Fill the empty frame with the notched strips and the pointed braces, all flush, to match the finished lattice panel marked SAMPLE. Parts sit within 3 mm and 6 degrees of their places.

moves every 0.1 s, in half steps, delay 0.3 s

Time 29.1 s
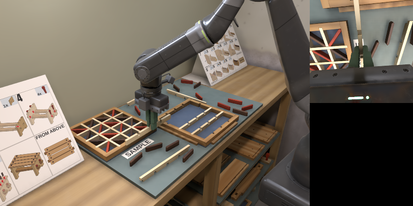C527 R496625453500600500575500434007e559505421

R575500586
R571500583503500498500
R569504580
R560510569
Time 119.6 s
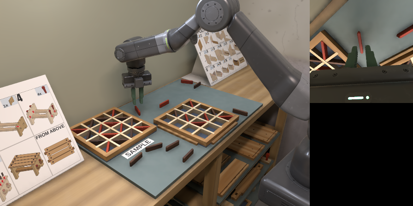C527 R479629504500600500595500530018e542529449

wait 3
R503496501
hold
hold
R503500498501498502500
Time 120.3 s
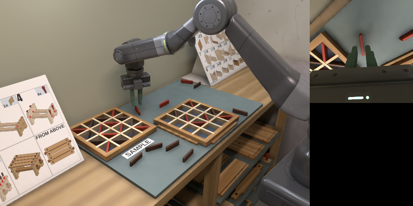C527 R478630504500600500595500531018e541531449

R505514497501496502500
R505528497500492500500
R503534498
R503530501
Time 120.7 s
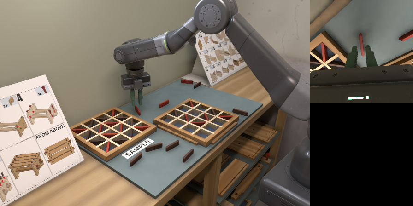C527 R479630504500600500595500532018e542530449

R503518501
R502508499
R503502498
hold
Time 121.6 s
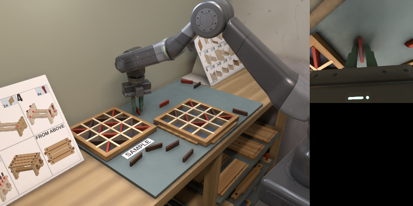C527 R479638504500600500594500535018e540533450

hold
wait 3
R503468501
R505438497
R522434482501502502500
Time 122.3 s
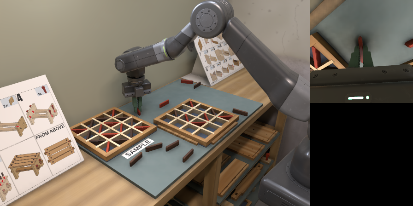C527 R479638504500600500594500535007e540533450

R542454465500504500500
R562472451500508500500
R575486442500510500500
R582494435500510500500
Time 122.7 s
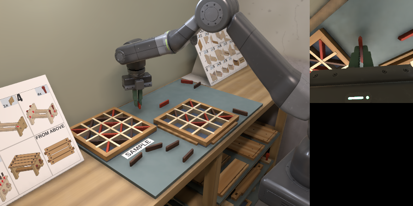C527 R481629502500600500594500534007e543527448

R581496433499508498500
R581498433497510499500
R580500436498510501500
R580498436500510500500
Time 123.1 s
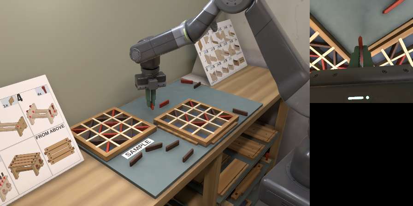C527 R495625491499600501596500528007e554514440

R582498435499510498500
R582498435499510498500
R580500436500510500500
R575502439500510500500
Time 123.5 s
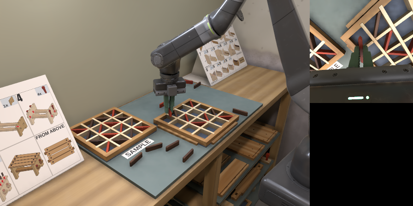C527 R513625477499600500598501521007e565504432

R570508442500510500500
R560514452499510498500
R546520463499508498500
R528522476500506500500
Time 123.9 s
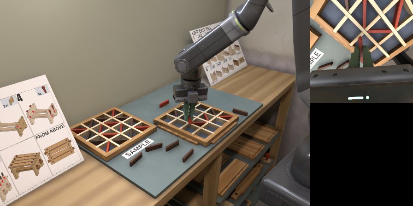C527 R529625463499600500599500514007e576496424

R514520489500506500500
R507512496
hold
hold
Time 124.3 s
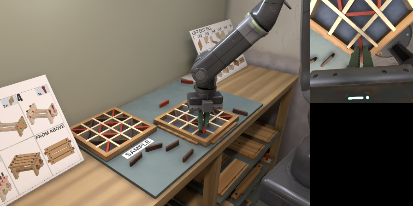C527 R539629455500600500600500507007e580495421

hold
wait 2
R498500501
hold
hold
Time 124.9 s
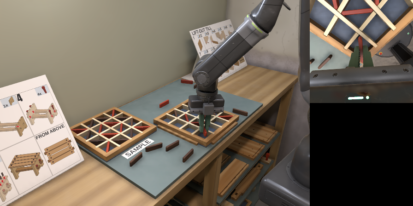C527 R540631454500600500600500506007e579495421

hold
R502504499
R500510500
R500516500
R502518499
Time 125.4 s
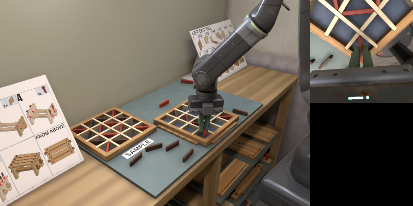C527 R540631454500600500600500506007e579495421

R502522499
R502524499
R503516501
hold
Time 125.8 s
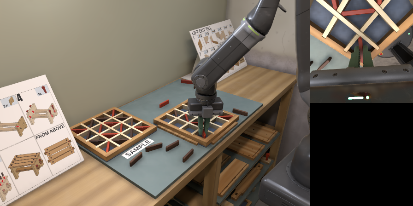C527 R539634454500600500600500506007e576496423

hold
R502500499
hold
hold
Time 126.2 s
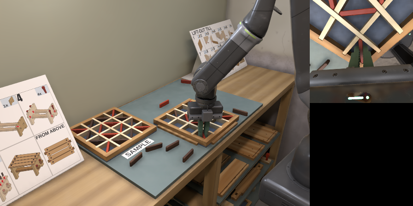C527 R539637454500600500600500506007e573498424

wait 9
R502500499500500500511
hold
hold
hold
hold
hold
R500496500
R501474502
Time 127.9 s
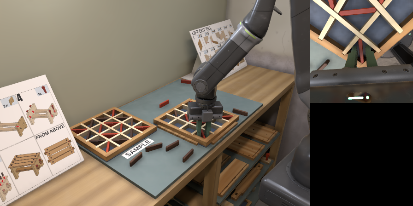C527 R540637454500600500600500506018e573498424

R499450498
R478444487500506500500
R451454473500512500500
R424472459500520500500
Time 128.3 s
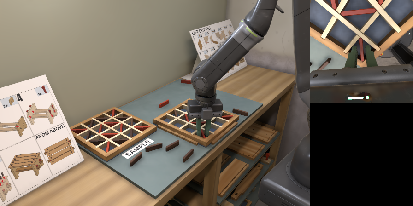C527 R539634454500600500600500506018e575497423

R409486449500526500500
R403496446500528500500
R401498447498528501500
R401500447498528501500
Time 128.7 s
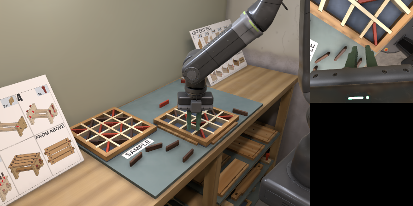C527 R527625448500600500600500495018e578495418

R404500448499528503500
R404500448501528502500
R407502450500530500500
R421508457498530501500
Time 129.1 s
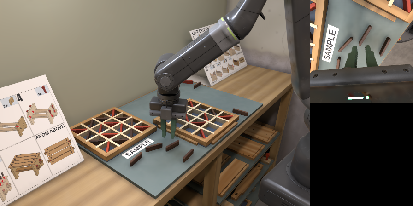C527 R506625436501600500596499474018e567499413

R438514467499528503500
R462518479499522503500
R478518487498516501500
R492512495500510500500
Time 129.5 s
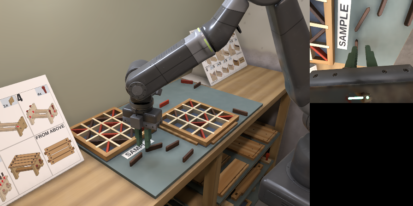C527 R487626426500600500588500453018e555506408

hold
hold
hold
hold
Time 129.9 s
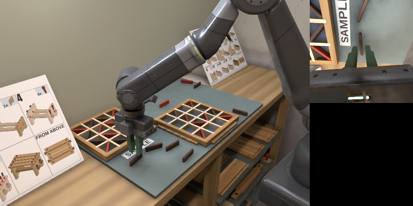C527 R482630424501600500583500444018e550510407

hold
R503496501
hold
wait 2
R504516500
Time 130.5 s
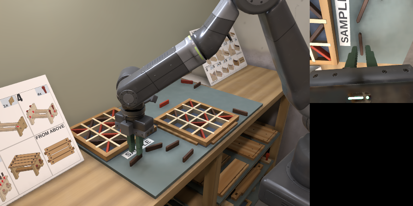C527 R482630424500600500583500444018e550510407

R504532500
R503536501
R501528502
R503518501
R502508499
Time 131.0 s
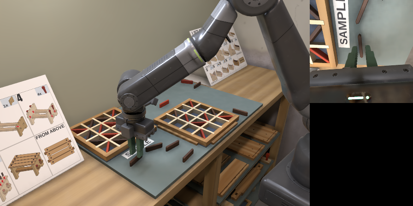C527 R483633424500600500583500444018e548511407

R502502499
hold
R503498501498500501482
hold
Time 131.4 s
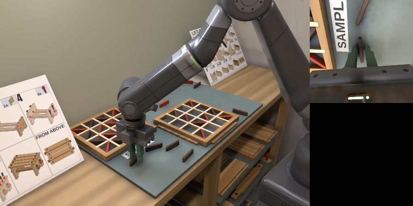C527 R482638424500600500583500444018e546514407

hold
hold
hold
hold
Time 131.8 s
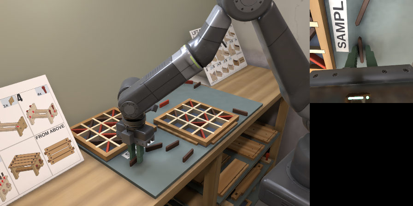C527 R482638424500600499583500444018e546514407

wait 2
R503468501
R507438503501498502500
R520436521501494502500
R538454545500488500500
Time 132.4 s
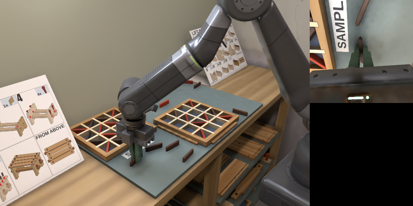C527 R482638424500600499583500444007e546514407

R552472567499480498500
R564486580500474500500
R568496587500472500500
R568498587502472499500
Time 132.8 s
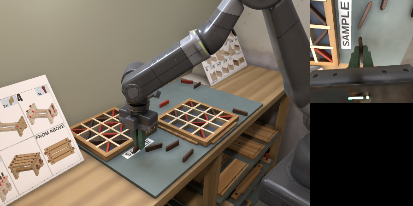C527 R486627428499600500586501448007e554507409

R567498586502472499500
R569500585500470500500
R566502584500470500500
R562506580500472500500
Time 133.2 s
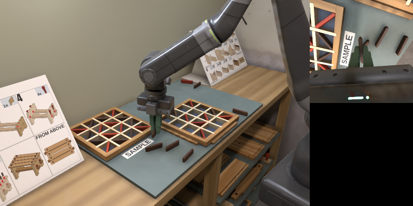C527 R500625447500600499594500466007e561503418

R553512566502472499500
R542518552502472499500
R527522530502476499500
R514522515500484500500
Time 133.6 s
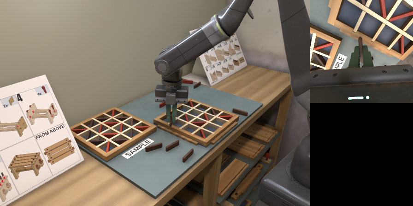C527 R513626465500600499599500487007e567502427

R505514504500492500500
R503504501
hold
hold
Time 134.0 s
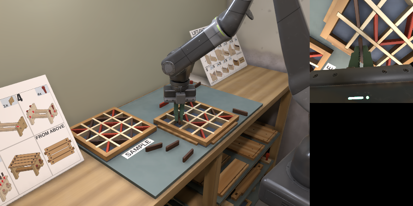C527 R520630473500600499600500505007e566503432

hold
hold
R501498497
hold
R501498497
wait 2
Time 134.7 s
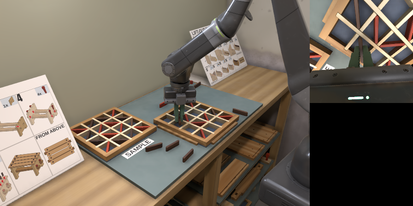C527 R520631473500600499600500506007e566503432

hold
R503504501
R503510501501500502500
R502516499
R502518499
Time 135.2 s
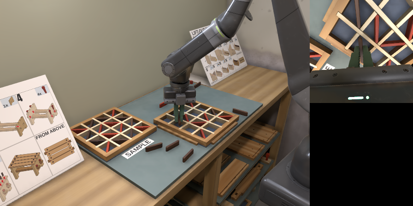C527 R519631472500600499600500506007e566503432

R502522499
R502522499
R502514499
hold
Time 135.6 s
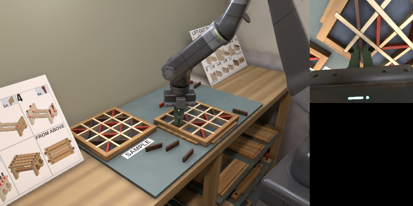C527 R519635473500600500600500506007e564505433

hold
R502498499
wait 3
R502498499500500500511
hold
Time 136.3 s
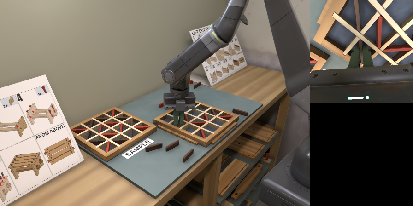C527 R519637473500600500600500506007e562506433

hold
hold
R502488499
R502464499
R504446491500504500500
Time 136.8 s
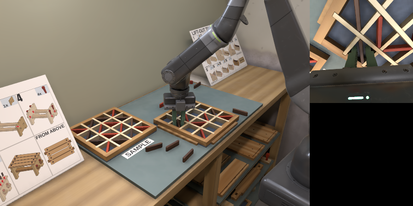C527 R519637473500600500600500506018e562506433

R506448466500510500500
R508462439500518500500
R509478418500528500500
R511488405500534500500
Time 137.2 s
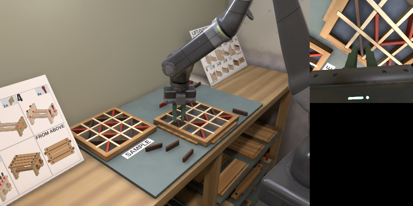C527 R519629471500600500600500504018e566503431

R511496398500536500500
R510498401500536500500
R511502405500538500500
R510506415498538501500
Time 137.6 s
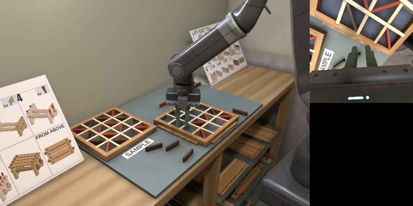C527 R521625453500600500598500483018e573498421

R507512430498536501500
R505516450498534501500
R505518469499526498500
R502516485500518500500
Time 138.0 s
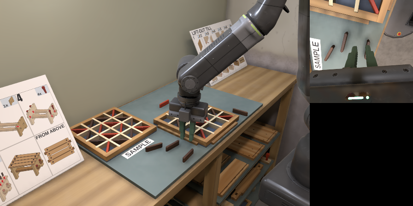C527 R523626433500600501590501456018e576495412

hold
R503502501498502501500
hold
hold
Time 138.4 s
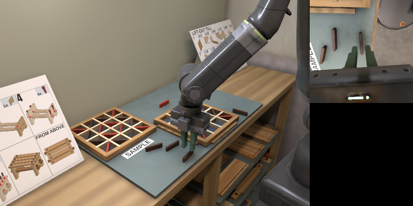C527 R523630427500600501581501441018e574496408

hold
R503516501
R503530501
R503534501
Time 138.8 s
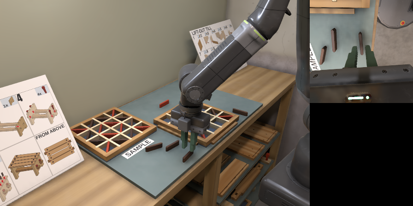C527 R524630427500600500581500441018e574496409

R503530501
R503520501
R503510501
hold
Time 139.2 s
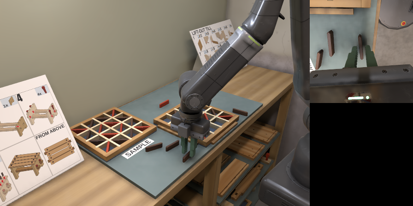C527 R524636427500600500581500441018e570498409

hold
R500498500500500500482
hold
hold
hold
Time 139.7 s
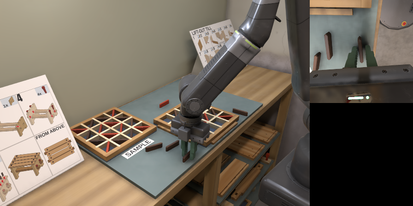C527 R524638428500600500581500441018e567499409

hold
hold
R503468501
R505440504
R520438521500494500500
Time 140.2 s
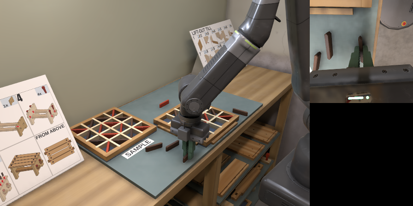C527 R524638427500600500581500441007e567499409

R535456542500486500500
R548474565500480500500
R559486579500474500500
R562494584502470499500
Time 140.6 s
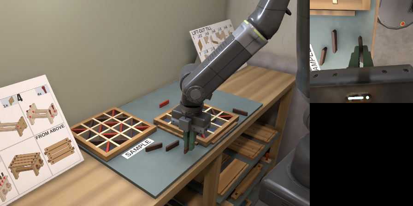C527 R525629429500600500582500443007e576495409

R563498586502468499500
R563500586502468499500
R564502583502470499500
R560506581502470499500
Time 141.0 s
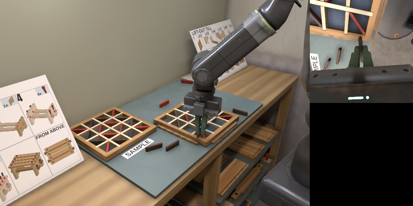C527 R536625445499600499591500459007e584493415

R557510576500470500500
R547516563500470500500
R536520548502470499500
R522522529502474499500
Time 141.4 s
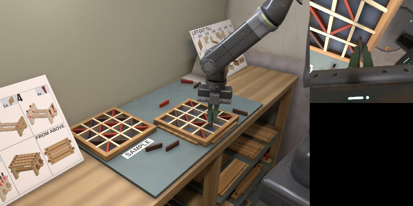C527 R549625463499600500598500481007e588492423

R511522514502482499500
R505514504
R503504501500498500500
hold
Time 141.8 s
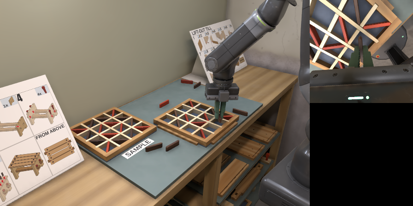C527 R557629474500600499600500502007e586494430

hold
R500504500
R500510500
R500516500
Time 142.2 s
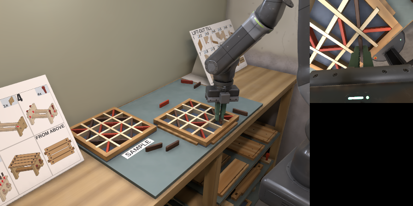C527 R558631474500600500600500505007e585495432

R502518499
R502522499
R502524499
R501516497
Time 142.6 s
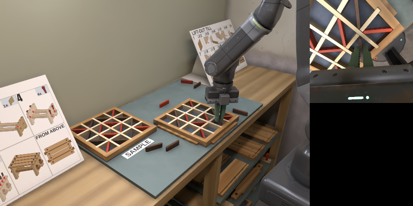C527 R558633475500600500600500505007e583496433

hold
hold
R502500499
hold
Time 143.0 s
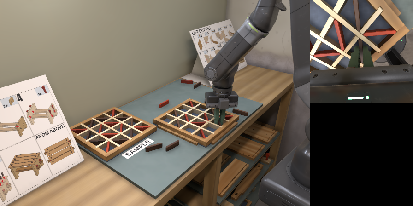C527 R558637474500600500600500505007e580498436

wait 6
R502500499500500500511
hold
hold
hold
hold
hold
R500492500
R500468500
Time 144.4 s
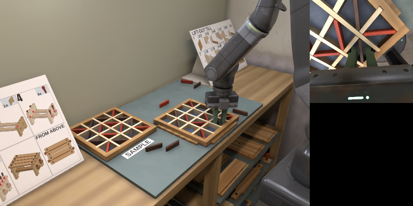C527 R558637474500600499600500505018e580498436

R504446502502496499500
R520446514502482499500
R535460528500468500500
R547476540498460501500
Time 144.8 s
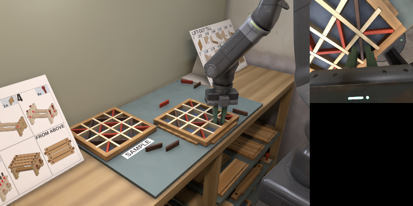C527 R558633475500600500600500506018e583496434

R554488544500460500500
R558496547500460500500
R559498548500460500500
R558502547502460499500
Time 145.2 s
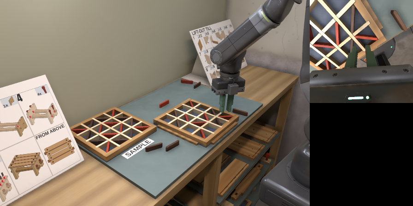C527 R566625481500600500596500529018e591493431

R554506544502460499500
R547512540502460499500
R537516531500462500500
R523518519500462500500
